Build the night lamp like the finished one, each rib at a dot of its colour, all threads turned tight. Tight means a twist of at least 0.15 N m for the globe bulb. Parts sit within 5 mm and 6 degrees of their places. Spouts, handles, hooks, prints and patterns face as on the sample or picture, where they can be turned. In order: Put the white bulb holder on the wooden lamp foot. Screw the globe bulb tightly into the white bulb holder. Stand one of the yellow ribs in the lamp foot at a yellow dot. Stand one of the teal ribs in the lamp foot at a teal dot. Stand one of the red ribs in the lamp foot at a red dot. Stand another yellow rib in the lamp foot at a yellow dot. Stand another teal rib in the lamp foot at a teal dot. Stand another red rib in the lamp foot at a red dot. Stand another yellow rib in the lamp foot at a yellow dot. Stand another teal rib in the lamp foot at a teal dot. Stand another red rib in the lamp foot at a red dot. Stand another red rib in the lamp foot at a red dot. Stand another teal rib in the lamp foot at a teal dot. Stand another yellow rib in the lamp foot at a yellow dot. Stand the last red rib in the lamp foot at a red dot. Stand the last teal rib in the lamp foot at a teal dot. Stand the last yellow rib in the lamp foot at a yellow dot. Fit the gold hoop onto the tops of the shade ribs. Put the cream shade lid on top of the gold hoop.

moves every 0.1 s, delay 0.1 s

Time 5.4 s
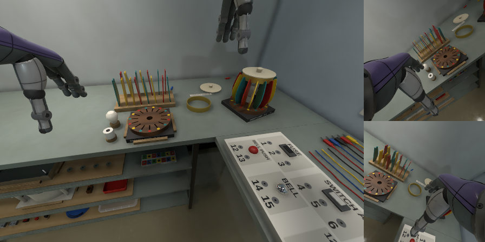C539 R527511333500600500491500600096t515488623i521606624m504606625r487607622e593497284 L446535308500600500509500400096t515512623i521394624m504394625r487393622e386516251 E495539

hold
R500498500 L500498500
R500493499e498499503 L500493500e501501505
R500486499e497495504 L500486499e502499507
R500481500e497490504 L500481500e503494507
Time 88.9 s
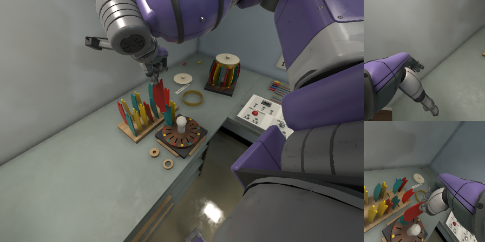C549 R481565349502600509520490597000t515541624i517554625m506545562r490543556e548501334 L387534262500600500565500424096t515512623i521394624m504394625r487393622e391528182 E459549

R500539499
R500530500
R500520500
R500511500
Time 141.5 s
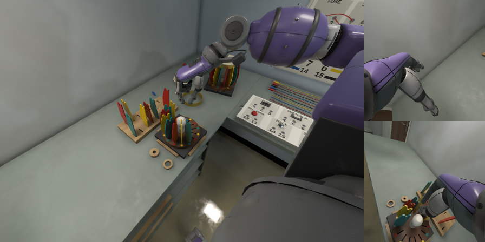C549 R506575341493599486400494506001t515535624i516559625m506543569r490541563e598527314 L387535263500600500565500424096t515512623i521394624m504394625r487393622e391528182 E459549

R488500524502535498500m500500502
R487501525501536498500m500500502r500500501
R487501526501535497500m500500502
R487501526501536497500m500500502
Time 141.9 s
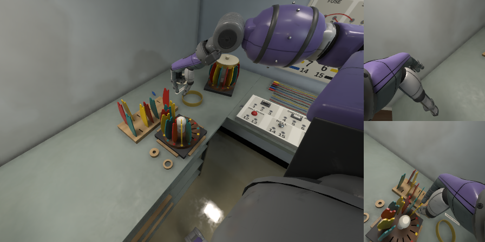C549 R500574352491599493417496556002t515534624i516560625m506543571r490541566e596528317 L387535263500600500565500424096t515512623i521394624m504394625r487393622e391528182 E459549

R487500526501536497500m500500502e472505523
R487500527501536497500m500501502e465503525
R487500527501536496500
R487502526500537496500
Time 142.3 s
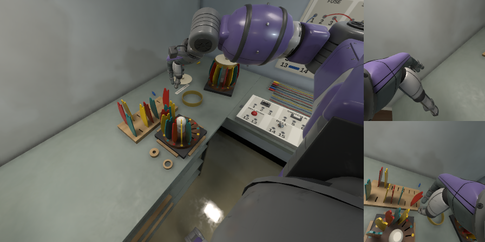C549 R495574364492600498457498590002t515534624i516560625m507543574r490541566e584530327 L387535263500600500565500424096t515512623i521394624m504394625r487393622e391528182 E459549

R486501526499537497500
R487502526498536497500
R487506526498536496500e447501515
R487511526498536497500
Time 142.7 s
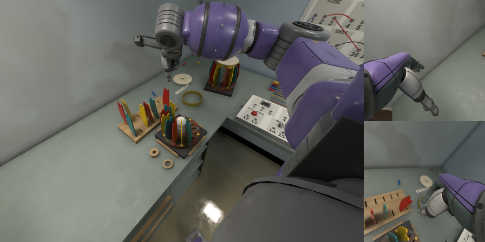C549 R489574376495600500510501599003t515534624i516560625m507544574r490541566e563533336 L387535263500600500565500424096t515512623i521394624m504394625r487393622e391528182 E459549

R488520525498534497500
R489529522498531498500
R492533517498525498500
R495532512499518499500
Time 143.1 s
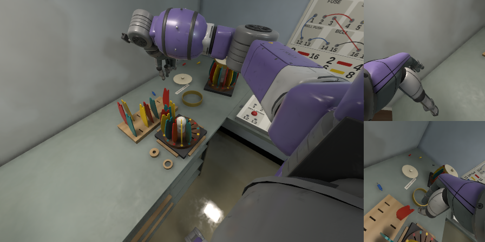C549 R484582387498600498558503582003t515534624i516560625m507544574r490541566e541535339 L387535263500600500565500424096t515512623i521394624m504394625r487393622e391528182 E459549

R497525506500509499500
R499516502500503499500
R500507500500501500500
hold
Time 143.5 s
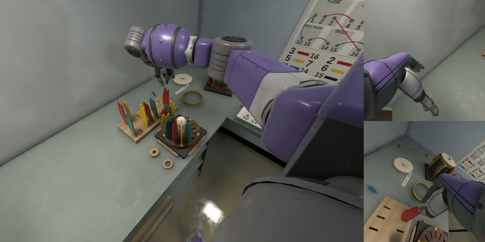C549 R482592390499600497571503571003t515534624i516560625m507544574r490541566e532540338 L387535263500600500565500424096t515512623i521394624m504394625r487393622e391528182 E459549

hold
R500505501
R501509502500501500500
R501513501
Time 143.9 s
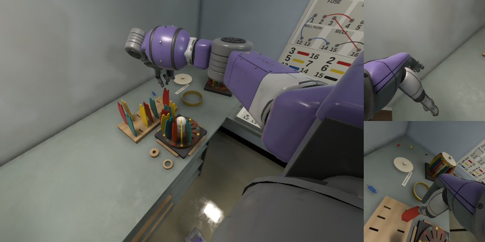C549 R482594390498600497571503570003t515534624i516560625m507544574r490541566e532541338 L387535263500600500565500424096t515512623i521394624m504394625r487393622e391528182 E459549

R500515500t500503500i500497500
R499514499t500505500i501495500e498503500
R499511499t500505500
Rt500505500i501495500
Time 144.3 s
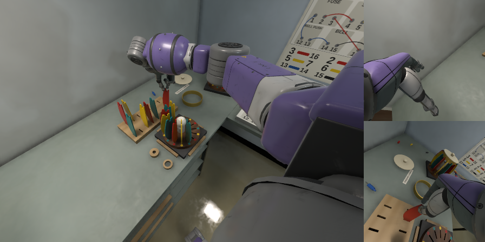C549 R483599390499600497572503570000t515536625i516558626m507544574r490541566e531543337 L387535263500600500565500424096t515512623i521394624m504394625r487393622e391528182 E459549

Rt500505500i500495500
Rt500504498i500496498
Rt501512495i502488494m500500497r500500498
R500500500t503520491i504480490r500500497
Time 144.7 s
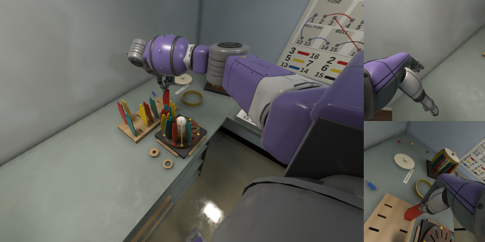C549 R483600390499600497572503570000t515539625i516555626m507544574r490541566e531543337 L387535263500600500565500424096t515512623i521394624m504394625r487393622e391528182 E459549

R500495501t503522490i504479490m500500497
R501487501t503521491m500500497r500500497
R504475500500497500500m500500497r500500497
R507465498500492499500m500500497
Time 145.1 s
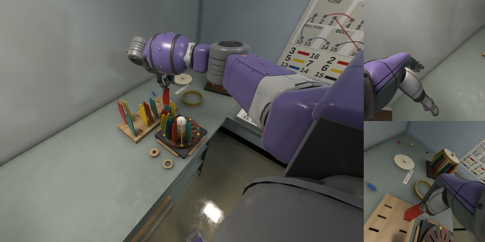C549 R483598390498600497572503570000t515541624i517554625m507544571r490541563e531542338 L387535263500600500565500424096t515512623i521394624m504394625r487393622e391528182 E459549

R510455494501484499500m500500497r500500497
R513449490501476500500e540476503
R515450485501470500500m500500497r500501497e548476499
R516457482501467499500
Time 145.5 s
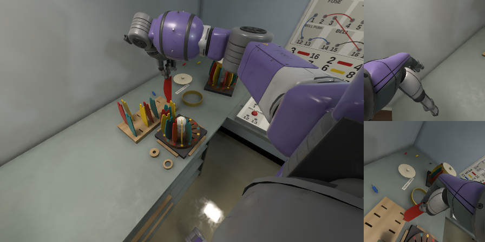C549 R487579388500600498554502584000t515541624i517554625m507544567r490541559e544534339 L387535263500600500565500424096t515512623i521394624m504394625r487393622e391528182 E459549

R516468480501465499500m500500497r500501498
R514481479501465500500
R513491477501464500500
R513496477501464500500m500501499r500501499
